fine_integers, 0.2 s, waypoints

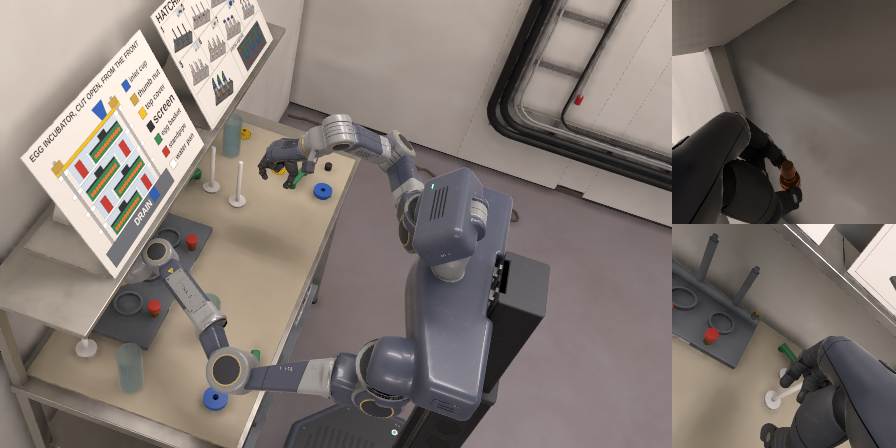R 464 -266 1116, 5 0 -100, 100 -5 5, 25, tips 15 19 125, 15 75 125, 6 43 74, -10 40 66, -21 39 59. L 799 169 1027, 64 14 -75, -43 -75 -51, 6, tips 15 -32 124, 16 -62 125, 7 -44 66, -10 -41 58, -20 -38 54. Base. Camera 184 898 2344, 6 -66 -75, -94 -28 17
46427,-26646,111573,22555,21372,562,2515,1508,1899,12463,1550,7478,12491,591,4349,7428,-964,4041,6587,-2131,3929,5936,79944,16921,102679,-25010,8505,-8429,557,1524,-3220,12419,1582,-6160,12543,657,-4393,6601,-956,-4051,5837,-2042,-3787,5423,0,0,0

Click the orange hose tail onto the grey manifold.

46422,-26661,111570,22552,21374,568,2546,1493,1902,12465,1548,7446,12488,585,4368,7363,-968,4057,6588,-2084,3954,5853,79001,13749,101254,-25963,7733,-8344,0,1717,-5188,11704,1878,-4233,11812,650,-4390,6587,-973,-4075,5783,-1979,-3778,5445,-1,-1,0
